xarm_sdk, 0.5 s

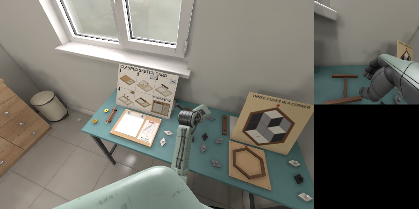R 476 446 838, 20 31 -93, 97 10 23, 35, tips 20 29 148, 31 82 150, 8 83 149, -13 49 80. Base. Head 68 48. Camera 60 73 1500, 25 62 -74, 93 -37 0
arm.set_servo_cartesian([476.2, 445.6, 837.7, 165.9, -16.1, 99.6])
arm.set_gripper_position(256)
arm.move_thumb(19.6, 28.8, 148.4)
arm.move_index(30.9, 82.2, 149.6)
arm.move_middle(8.0, 83.0, 149.3)
arm.move_ring(-13.3, 48.7, 79.6)
base.move(0.0, 0.0, 0.0)
head.move(68.0, 48.0)

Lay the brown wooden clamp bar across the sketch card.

arm.set_servo_cartesian([584.2, 405.8, 825.2, 175.6, -7.4, 63.9])
arm.set_gripper_position(263)
arm.move_thumb(19.5, 28.9, 148.7)
arm.move_index(30.9, 83.2, 149.6)
arm.move_middle(7.7, 83.8, 149.7)
arm.move_ring(-13.3, 48.7, 79.5)
